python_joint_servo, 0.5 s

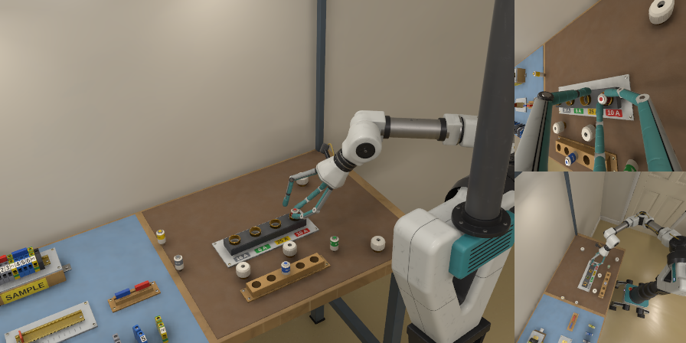R joints 63 53 -68 109 -112 56 9, 581 -68 62, 42 44 -79, -58 -54 -61, 28, tips 0 -27 200, 15 7 201, -16 8 202. Torso joints 324. Base. Camera -414 663 1090, 69 -43 -59, -56 -83 -5
arm.servo_j([1.102, 0.929, -1.191, 1.895, -1.948, 0.969, 0.159])
arm.gripper.move(0.028)
arm.move_thumb(0.000, -0.027, 0.200)
arm.move_index(0.015, 0.007, 0.201)
arm.move_middle(-0.016, 0.008, 0.202)
torso.move(0.324)
base.move(0.000, 0.000, 0.000)

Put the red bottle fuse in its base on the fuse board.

arm.servo_j([1.141, 0.904, -1.176, 1.908, -1.937, 1.021, 0.189])
arm.gripper.move(0.035)
arm.move_thumb(0.000, -0.031, 0.200)
arm.move_index(0.018, 0.009, 0.201)
arm.move_middle(-0.019, 0.009, 0.202)
